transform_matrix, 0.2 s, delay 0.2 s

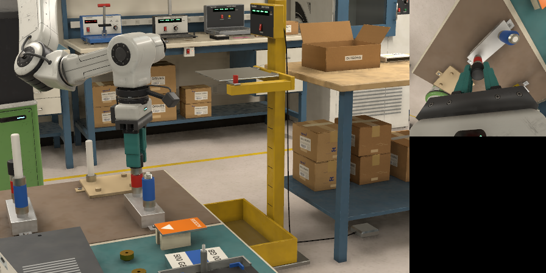R 915 -61 970, 0 0 -100, 65 -76 0, 28. Base. Camera 2048 -702 1345, -79 57 -25, 59 81 -2
matrix: 0.759 0.651 0.002 0.915 0.651 -0.759 0.005 -0.061 0.004 -0.002 -1.000 0.970; gripper: 0.028
base: 0.000 0.000 0.000

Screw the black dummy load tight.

matrix: 0.758 0.652 0.001 0.914 0.652 -0.758 0.004 -0.062 0.003 -0.002 -1.000 0.970; gripper: 0.038
